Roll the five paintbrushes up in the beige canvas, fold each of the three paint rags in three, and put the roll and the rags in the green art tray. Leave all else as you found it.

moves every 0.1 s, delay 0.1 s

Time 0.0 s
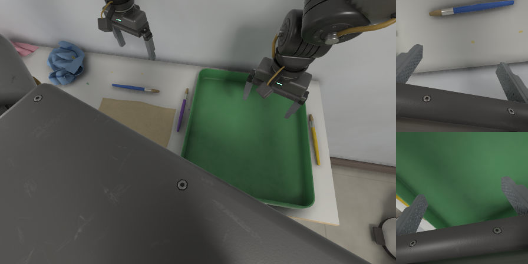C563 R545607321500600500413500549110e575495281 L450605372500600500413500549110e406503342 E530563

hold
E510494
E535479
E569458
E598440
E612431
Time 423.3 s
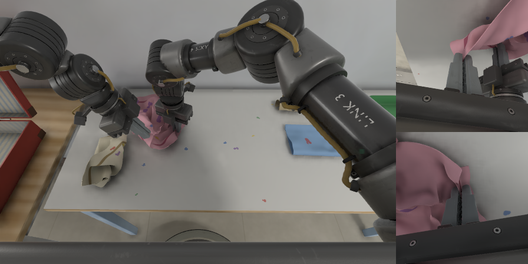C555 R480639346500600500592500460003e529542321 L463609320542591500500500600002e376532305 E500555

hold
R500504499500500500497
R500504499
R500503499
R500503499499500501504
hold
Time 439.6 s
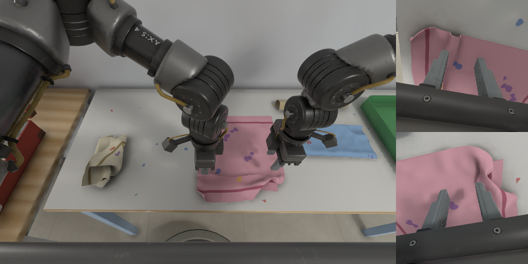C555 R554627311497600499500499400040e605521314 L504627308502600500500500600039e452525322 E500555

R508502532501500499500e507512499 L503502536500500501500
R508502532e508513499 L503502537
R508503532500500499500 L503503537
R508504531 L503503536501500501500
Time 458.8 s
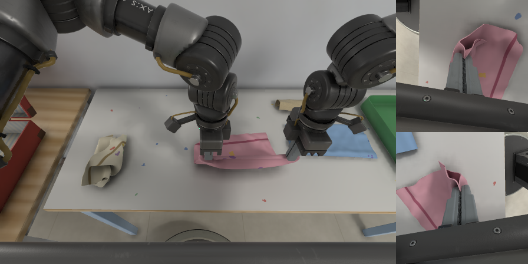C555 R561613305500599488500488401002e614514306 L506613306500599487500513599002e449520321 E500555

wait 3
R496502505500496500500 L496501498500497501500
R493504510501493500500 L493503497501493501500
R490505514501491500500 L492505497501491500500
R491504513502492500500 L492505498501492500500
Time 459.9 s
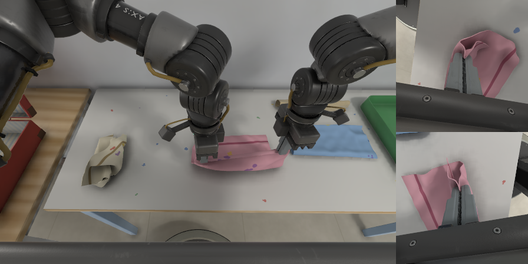C555 R557617312501599489513489401002e608517311 L503616306501599490488511599002e446523323 E500555

R499499514 L498499513
R498499513499500499500 L497499513499500500500
R498499513499500499500 L498500514498500500500
R498500514498500499500 L498501515
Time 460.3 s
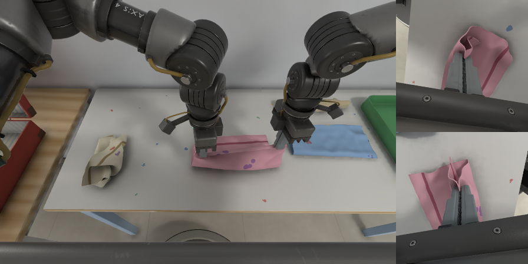C555 R556617316501599488512488401002e607517311 L502616310502599488488512598002e444523323 E500555

R499501516497500500500 L498501516498500500500
R499502515497500500500 L498501515497500500500
R499503514498500500500 L498503514497500500500
R499505513498500499500 L498505513498500500500
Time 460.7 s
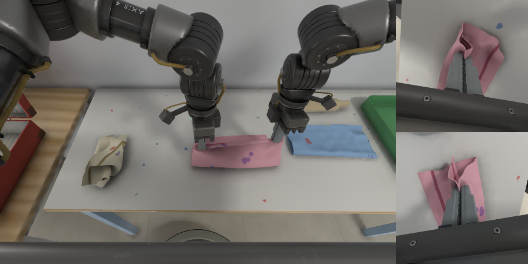C555 R556617322502599485512484402002e605518313 L501617316502599485488516598002e443524323 E500555

R499506513498500499500 L498506512498500500500
R499506512498500499500 L498505512497500500500
R499506512498500500500 L498505512497500500500
R499506512497500500500 L498506512498500500500e503501500
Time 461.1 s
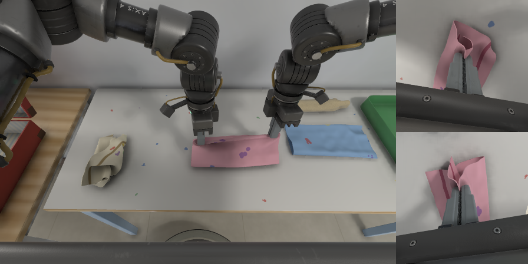C555 R555619327503598482512482402002e601520315 L501619321502598481488519597002e443526324 E500555

R498507511497500499500 L499507510498500500500e502504501
R499508510497500499500 L499508510497500500500e503506501
R499509509497500499500 L498510509496500500500e502510502
R499509510497500500500 L498509510497500500500e503507501
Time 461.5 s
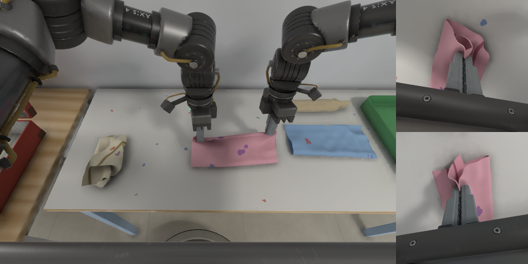C555 R554622332503597477512477403002e597523318 L500622326503597477488523596002e444529324 E500555

R499509509497500500500 L499509509497500500500e504507501
R499510509497500499500 L499510509497500499500
R499511509496500499500 L499511509496500499500
R499513509496500499500 L498513509496500500500
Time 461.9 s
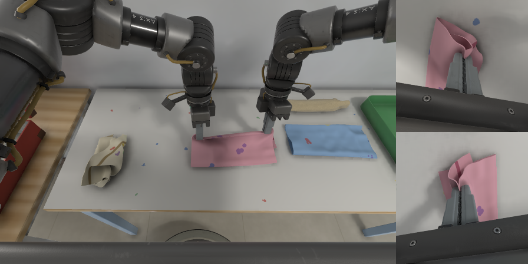C555 R554626335503596473512473404002e593526320 L500625329503596473489527596002e445531325 E500555

R499514509496500499500 L499514508496500500500
R500514509497500499500 L499515508497500500500
R500513506498499500500 L499512507498500500500
R500511504498500500500e494515504 L499511505498500500500
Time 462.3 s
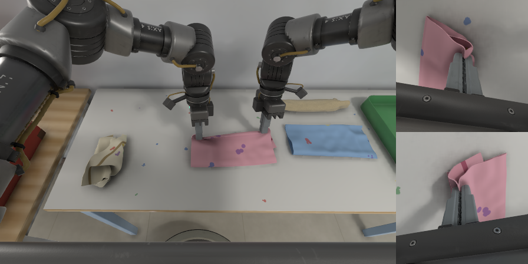C555 R554632339504595468511468406002e586532323 L499631333504595468489533594002e449537325 E500555

R500509503 L499510503
R500509503 L500509502499500500500
L499506502
hold
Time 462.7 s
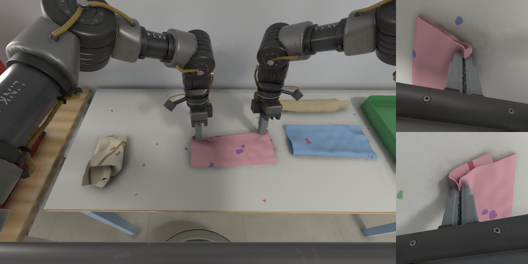C555 R553635340504594466512466407002e586535324 L499635334504594466489534593002e450540325 E500555

L499500500
hold
R500500500
hold
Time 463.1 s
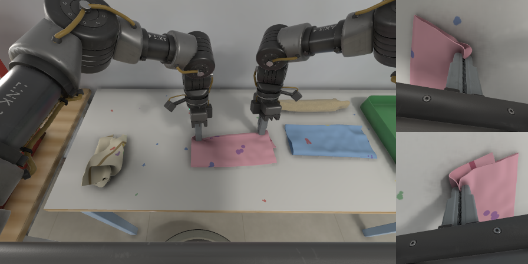C555 R553636341504594467512466407002e585536324 L499636334504594466489534593002e450540325 E500555

R500497499 L500497499
R501491496501500500500 L500491497502500500500
R501486494503500500500 L500486495503501500500
R501485492503501500500 L500484494503501501500
R501485492503501500500 L500485494503501501500
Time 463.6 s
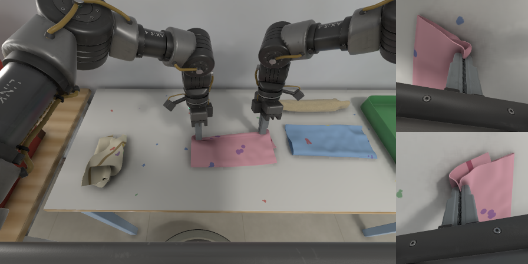C555 R553632339504595469511469406002e589533323 L499632333504595468489532594002e448537325 E500555

R501485493503501500500 L500485495503501501500
R501485492503500500500 L500486493503501500500
R500485489503500500500 L500485490503500500500
R500486487503500500500 L500485486503500500500
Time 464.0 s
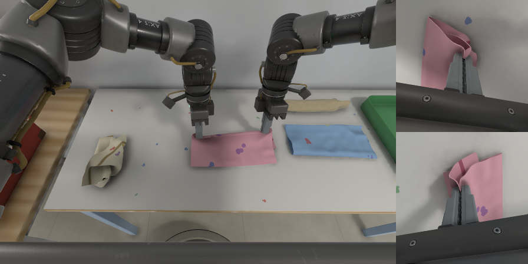C555 R554626336503596473510473404002e594528320 L499626331503596473490527596002e445532325 E500555

R501486485503500500500 L500486485503500501500e494486498
R501486486503500501500 L500486486503500501500e497484497
R501486485503500501500 L500486486503500501500e497485497
R501487485504500500500 L500487485503500500500e495489498
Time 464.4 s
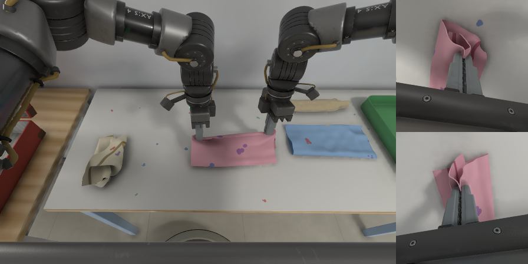C555 R554621331502597477510477403002e600524317 L500621325502597477489523597002e443526324 E500555

R500490482503500500500 L500490482503500500500
R500492481503500500500 L500492481503500501500
R500494481503500500500 L500493481504500501500
R501494481503500500500 L500494481504500501500
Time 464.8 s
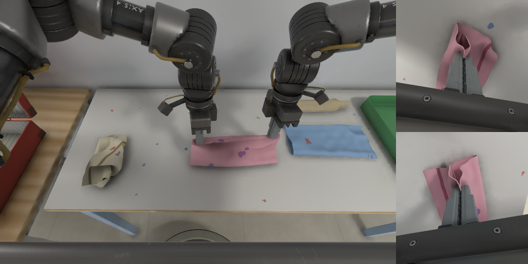C555 R554617325502598481510481402002e603522315 L500617319502598481489519598002e442524324 E500555

R501494481503500500500 L500494480503500500500
R500495482503500500500 L499496482502500500500
R499499485e503496497 L499499485502500500500
R499503487501500500500e501498499 L499503487
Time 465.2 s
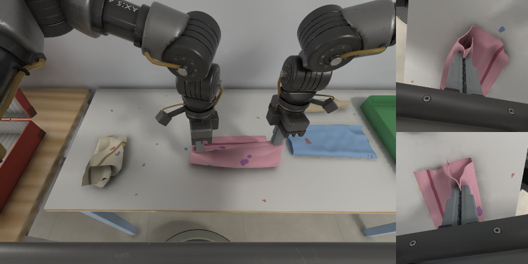C555 R554615317502599487510486401002e607520313 L500615311502599486489514598002e442522323 E500555

R500504488501500500500 L499504488
R500508491 L499508491501500501500
R499514496 L498515496
R499515504 L498516504500500500500
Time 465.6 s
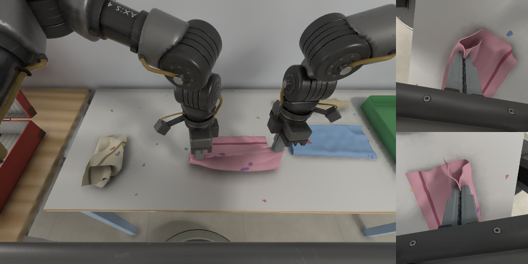C555 R554617313502599488511488401002e607522314 L500617307501599487489513599002e443524324 E500555

R499509513499500500500 L498509513498500500500
R498503518498500500500 L498502518498500500500
R498499520498500500500 L498499520498500500500
R499500519498500500500 L499500519498500500500
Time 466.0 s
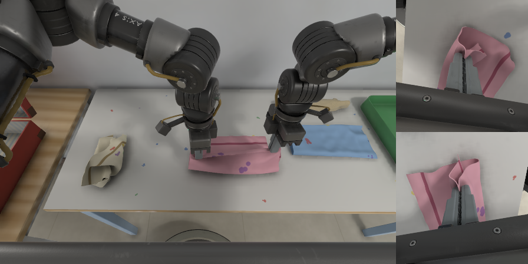C555 R553621316502599486510486402002e606524314 L499621311501599485489515598002e442526324 E500555

R500502518497500499500 L499502518497500500500
R500504516496500499500 L499504516496500499500
R500504516496500499500 L499504516496500499500
R500506515497500500500 L499506516496500500500e504502500
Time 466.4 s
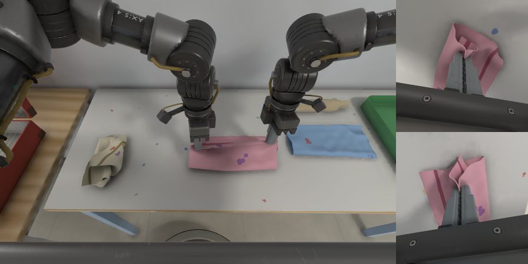C555 R553622324502598481510481402002e601525317 L499622319502598481489520597002e441528325 E500555

R501509515497500499500 L500509515497500500500
R501511514497500499500 L501511514497500500500
R501512515496500499500 L501512514497500500500
R500512514496500500500 L500512513496500500500
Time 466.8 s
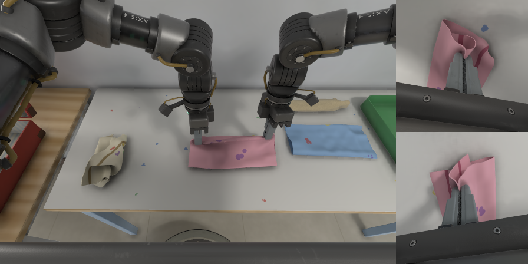C555 R553625330503597476510476403002e597529319 L499625325502597476490524596002e443531325 E500555

R500512512496500500500 L500512512496500499500
R501513510497500499500e487506506 L500512510496500499500
R500512510497500499500 L500513510497500500500
R500512510497500499500 L500512510497500500500
